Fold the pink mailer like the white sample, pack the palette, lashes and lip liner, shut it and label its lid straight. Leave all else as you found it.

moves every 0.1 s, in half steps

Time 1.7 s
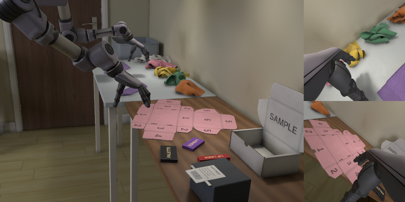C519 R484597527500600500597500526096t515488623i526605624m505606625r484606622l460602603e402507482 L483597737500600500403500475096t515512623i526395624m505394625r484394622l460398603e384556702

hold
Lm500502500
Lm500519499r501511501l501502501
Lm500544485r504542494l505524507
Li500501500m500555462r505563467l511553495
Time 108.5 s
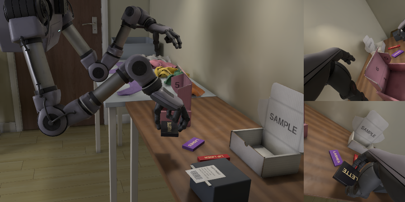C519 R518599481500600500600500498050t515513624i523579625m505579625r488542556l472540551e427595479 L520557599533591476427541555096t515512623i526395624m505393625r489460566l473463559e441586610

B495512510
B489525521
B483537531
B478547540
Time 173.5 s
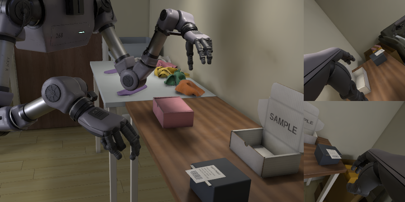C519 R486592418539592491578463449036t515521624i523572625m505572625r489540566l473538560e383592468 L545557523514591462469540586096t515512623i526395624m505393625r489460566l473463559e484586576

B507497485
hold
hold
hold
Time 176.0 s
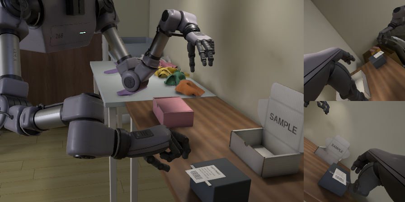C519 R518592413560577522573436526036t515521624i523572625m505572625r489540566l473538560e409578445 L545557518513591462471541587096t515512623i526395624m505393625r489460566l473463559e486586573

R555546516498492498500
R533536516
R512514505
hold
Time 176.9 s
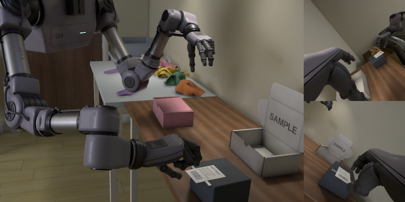C519 R524597415560577523572436527036t515521624i523572625m505572625r489540566l473538560e418577448 L545557518513591461471541587096t515512623i526395624m505393625r489460566l473463559e486586573

hold
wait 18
R505518507506500485500t500503500i500497500m500497500
R509534513511500471500t500504500i500496500m500495500
R506544515514500465500t500504500i500496500m500495500
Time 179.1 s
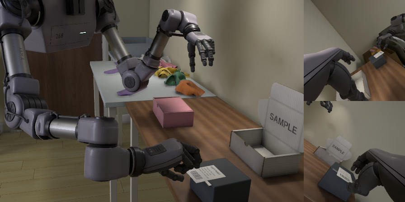C519 R525601417567569526565428525031t515523624i523570625m505570625r489540566l473538560e417577448 L545557518513591461471541587096t515512623i526395624m505393625r489460566l473463559e486586573

R510542515512500467500t500504500i500496500m500495500
R521526514509500477500t500504500i500496500m500495500
R529510513503500488500t500504500i500496500m500495500
R521502508t500504500i500496500m500495500
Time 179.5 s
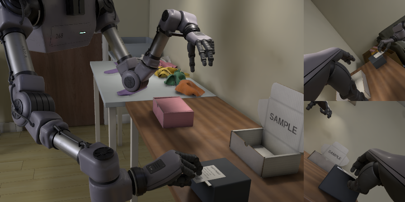C519 R529606420579554530551416519021t515528624i522565625m505563625r489540566l473538560e423575448 L545557518513591461471541587096t515512623i526395624m505393625r489460566l473463559e486586573

Rt500504500i500496500m500495500
Rt500504500i500495500m500495500
Rt500504500i500495500m500495500
Rt500504500i500495500m500495500
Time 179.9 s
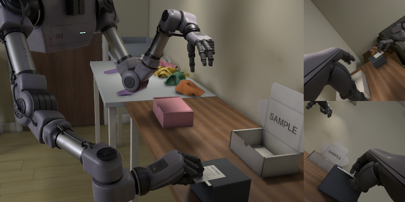C519 R530606420578555529551416520010t515533624i522560625m505557625r489540566l473538560e424574448 L545557518513591461471541587096t515512623i526395624m505393625r489460566l473463559e486586573

Rt500504500i500495500m500495500
Rt500504500i500495500m500499500
Rt500505500i500495500
Rt500505500
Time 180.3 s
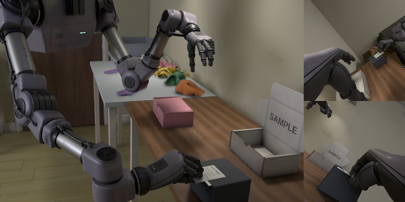C519 R530606420578555529551416520004t515536625i521555626m505556626r489540566l473538560e424574448 L545557518513591461471541587096t515512623i526395624m505393625r489460566l473463559e486586573

Rt500504499i500497499m500495498
Rt501509496i500495497m500492496r500500497l500500498
Rt502513494i499492496m500490495
Rt501511496m500491496r500500497l500500497
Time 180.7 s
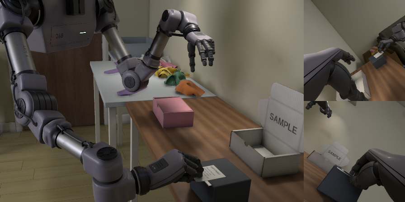C519 R530606420579554530551416520000t515541623i521554625m505554625r489540564l473538558e424574448 L545557518513591461471541587096t515512623i526395624m505393625r489460566l473463559e486586573

Ri499492497r500500497
Rt501508497l500500498
Rr500500497l500500498
Rr500500497l500500498
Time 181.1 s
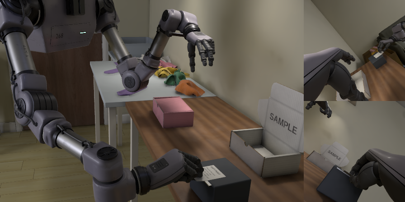C519 R530605420579554530550416520000t515541623i521554625m505554625r489540561l473538556e424574448 L545557518513591461471541587096t515512623i526395624m505393625r489460566l473463559e486586573

Rl500500498
Rr500501497l500501498
hold
hold
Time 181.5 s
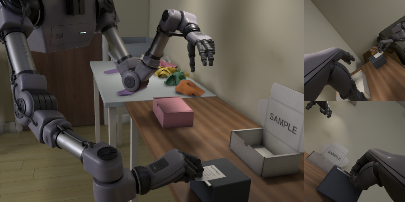C519 R531605420579554530550416520000t515541623i521553625m505554625r488541557l473539553e424574448 L545557518513591461471541587096t515512623i526395624m505393625r489460566l473463559e486586573

Rr500501499l500501498
hold
hold
R498500500
R498492500
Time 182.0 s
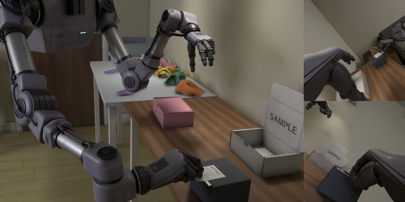C519 R531605420579554530550416520000t515541623i521553625m505553625r488542556l472539551e424574449 L545557518513591461471541587096t515512623i526395624m505393625r489460566l473463559e486586573

R494482497
R490470497
R483460494
R477450491
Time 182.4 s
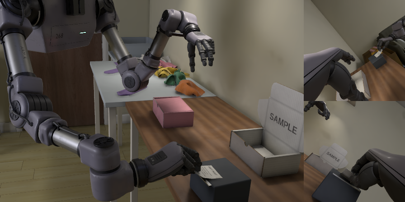C519 R529599420578555529551416520000t515541623i521552625m505551625r488542556l472539551e420577449 L545557518513591461471541587096t515512623i526395624m505393625r489460566l473463559e486586573

R463440484
R444434478
R448450480
R473478491
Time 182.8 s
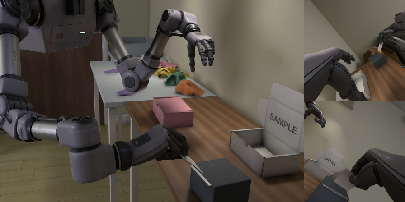C519 R519587416578555529551417520000t515541623i521552625m505551625r488542556l472539551e407578445 L545557518513591461471541587096t515512623i526395624m505393625r489460566l473463559e486586573

hold
R504500502t501509497m500496498r500501500l500501500
hold
hold
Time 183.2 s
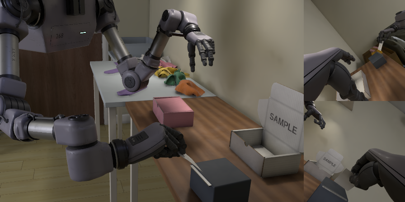C519 R518587416578555529551416520000t515541623i521552625m505551625r488543556l472540551e407577444 L545557518513591461471541587096t515512623i526395624m505393625r489460566l473463559e486586573

hold
hold
B497504501
B492511502
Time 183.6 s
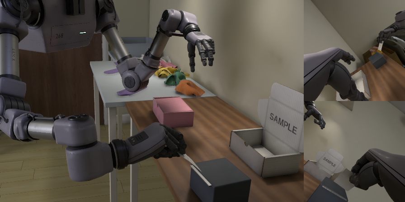C519 R519586416578555530551416520000t515541623i521552625m505552625r488543556l472540551e407577445 L545557519513591461471541587096t515512623i526395624m505393625r489460566l473463559e486586574

B486519503
B481526504
B476532506
B471538507
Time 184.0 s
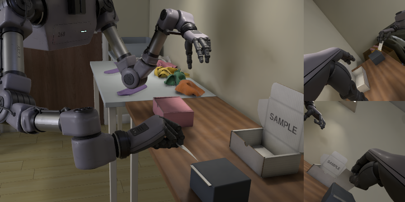C519 R519587430578555531551416520000t515541623i521552625m505552625r488543556l472540551e406577457 L544557533513591462470541586096t515512623i526395624m505393625r489460566l473463559e484586587

B467544508
B464549508
B462552509
B459556510
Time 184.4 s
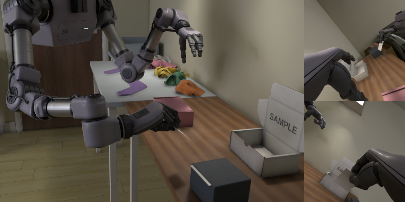C519 R518587458577555532550416522000t515541623i521552625m505552625r488543556l472540551e405577482 L541557561514591462468541586096t515512623i526395624m505393625r489460566l473463559e480586614

B458556510
B457557510
Rt501508497i499493497 B457557509
B460554509
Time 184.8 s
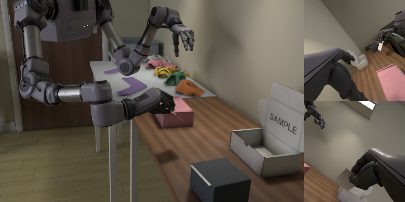C519 R517587487576555534550416523000t515541623i521552625m505552625r488543556l472540551e403577512 L537557592515591462466541585096t515512623i526395624m505393625r489460566l473463559e474586646

B461552509
B464548509
B468543508
B473537506
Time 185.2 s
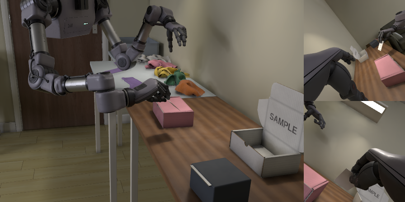C519 R515587520575555537549416524000t515541623i521552624m505552625r488543556l472540551e401577538 L532557625516591463463540584096t515512623i526395624m505393625r489460566l473463559e468586673

B476532505
B482525504
B487518503
B492510502
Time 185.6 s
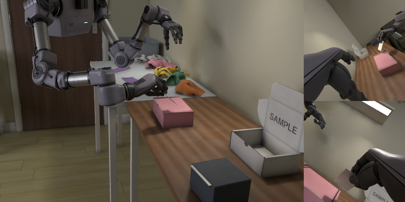C519 R513587536575555538549416525000t515541623i521552624m505552625r488543556l472540551e399577552 L529557640517591463462541583096t515512623i526395624m505393625r489460566l473463559e465586688

hold
hold
hold
hold
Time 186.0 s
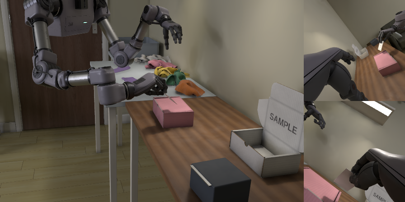C519 R513587536575555538549416525000t515541623i521552624m505552625r488543556l472540551e399577553 L529557641517591463462541583096t515512623i526395624m505393625r489460566l473463559e464586689

hold
hold
hold
hold
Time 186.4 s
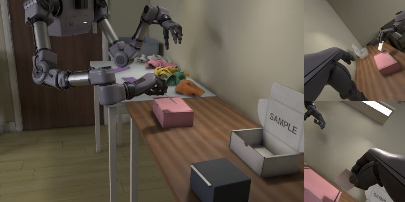C519 R513587536575555538548416525000t515541623i521552624m505552625r488543556l472540551e399577553 L529557641517591463462541583096t515512623i526395624m505393625r489460566l473463559e464586689

hold
R506500523500512500500
R511500545500526500500
R514502562502532500500
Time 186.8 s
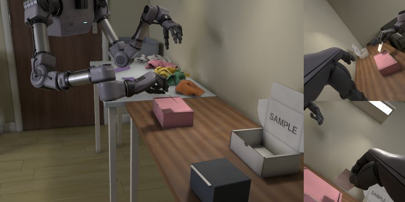C519 R515587542579555529552416519000t515541623i521552624m505552625r488543556l472540551e395582557 L529557641517591463462541583096t515512623i526395624m505393625r489460566l473463559e464586689

R515502566502530500500
R519506566500524498500
R523514569500516498500
R523522569500508500500
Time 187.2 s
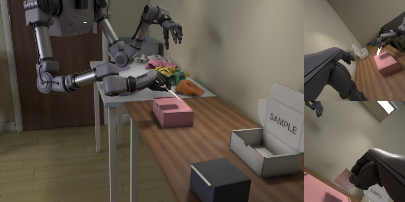C519 R519589556582554517553416510000t515541623i521552624m505552625r488543556l472540551e394592576 L529557641517591463462541583096t515512623i526395624m505393625r489460566l473463559e464586689

R522522561
R514514536
R505506513
hold
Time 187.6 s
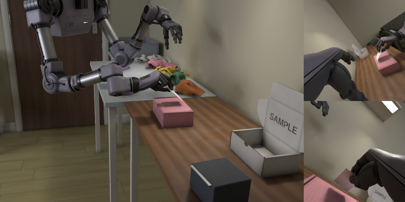C519 R522591563582555516554416510000t515541623i521552624m505552625r488543556l472540551e397595585 L529557641517591463462541583096t515512623i526395624m505393625r489460566l473463559e464586689

hold
hold
hold
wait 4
Rt500508498i499492497m500497499
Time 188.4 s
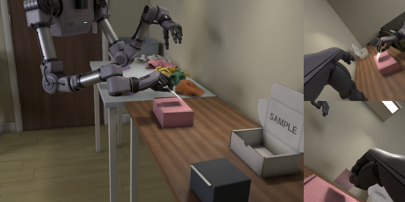C519 R522591563582555516554416510000t515541623i521552624m505552625r488543556l472540551e397595585 L529557641517591463462541583096t515512623i526395624m505393625r489460566l473463559e464586689

hold
hold
Rt501509497i499492497m500495498
hold
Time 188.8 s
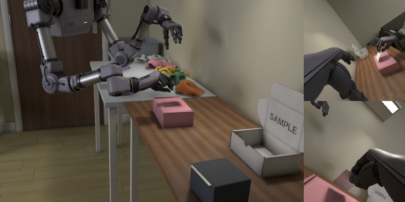C519 R522591563582555516554416510000t515541623i521551625m505552626r488543556l472540551e397595585 L529557641517591463462541583096t515512623i526395624m505393625r489460566l473463559e464586689

hold
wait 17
Rm500494497
hold
hold
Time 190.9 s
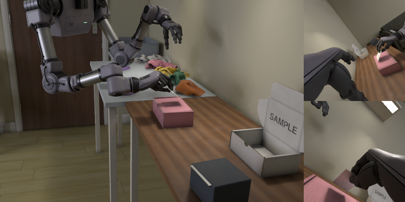C519 R522591563582555516554416510000t515541623i521551625m505552626r488543556l472540551e397595585 L529557641517591463462541583096t515512623i526395624m505393625r489460566l473463559e464586689

hold
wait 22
R500512500t502510497i499491496
R500526498
R496530498
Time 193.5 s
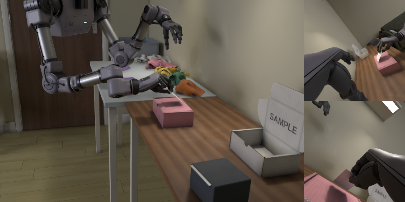C519 R522594562582555516554416510000t515540624i521551625m505552625r488543556l472540551e397595585 L529557641517591463462541583096t515512623i526395624m505393625r489460566l473463559e464586689

R494524499
R494520499
R492520499
R492520499
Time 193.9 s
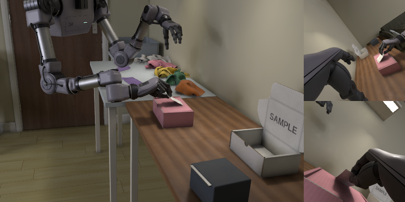C519 R520599562582554516553416510000t515540624i521551625m505552625r488543556l472540551e395595584 L529557641517591463462541583096t515512623i526395624m505393625r489460566l473463559e464586689

R490518499
R494512497
hold
hold
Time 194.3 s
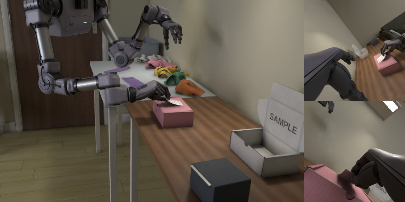C519 R519602562582555516554416510000t515540624i521551625m505552625r488543556l472540551e394595583 L529557641517591463462541583096t515512623i526395624m505393625r489460566l473463559e464586689

hold
hold
hold
hold
R506498503496500516500t501507498i500494498m500496498
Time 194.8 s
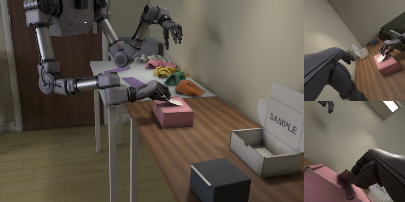C519 R519602562581556516555417511000t515540624i521551625m505552625r488543556l472540551e394595583 L529557641517591463462541583096t515512623i526395624m505393625r489460566l473463559e464586689

R510496505493500531500t500502499i500498499m500499499
R514492503492500537500t500499500i500501500m500501500
R514494501492502539500
R514498500492502539500t500499500i500501500m500501500
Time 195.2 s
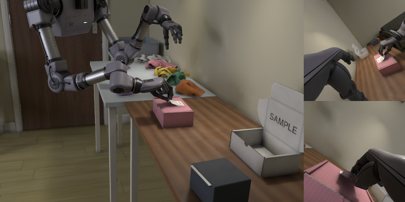C519 R521601562563576512575435515000t515539624i521553625m505553626r488543556l472540551e402594589 L529557641517591463462541583096t515512623i526395624m505393625r489460566l473463559e464586689

R514498501492502541500t500499500i500501500m500501500
R516500502492500539500t500496500i500503500m500504500
R518500502492500539500t500491500i501508500m500509500r500499503l500499503
R516502502492500539500t500486500i501511500m500512500r500498506l501498505
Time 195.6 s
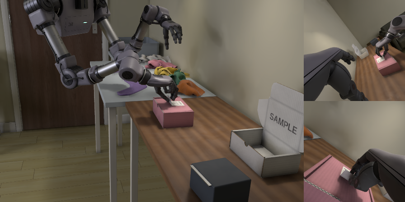C519 R524602563539592508590460518010t515533624i521558625m505559625r488542558l472540553e415590592 L529557641517591463462541583096t515512623i526395624m505393625r489460566l473463559e464586689

R516502504492500539500t500482500i501513501m500512500r500497507l501498506
R516502504492500539500t500481499i501513501m500512500r500498506l500499505
R518504504492500539500t501481499i501512501m500511500r500499504l500499503
R516506504492500539500t501481498i501512500m500511500
